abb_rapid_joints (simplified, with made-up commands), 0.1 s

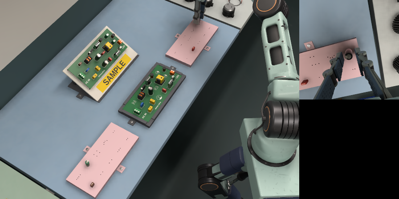R joints -84 -70 -123 46 -53 82 -25, 179 -658 53, 0 0 -100, -55 -83 0, 30. Torso joints 330. Base. Camera 432 569 1158, -2 -59 -81, -100 4 0
MoveAbsJ [-83.7,-69.9,-123.4,46.5,-52.6,82.1,-24.9], v10, fine, tool0;
g_MoveTo 29.9;
Set_torso [329.6];
Set_base [0.0,0.0,0.0];

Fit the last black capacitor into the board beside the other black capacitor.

MoveAbsJ [-83.6,-70.1,-123.4,47.0,-52.8,81.5,-24.7], v40, fine, tool0;
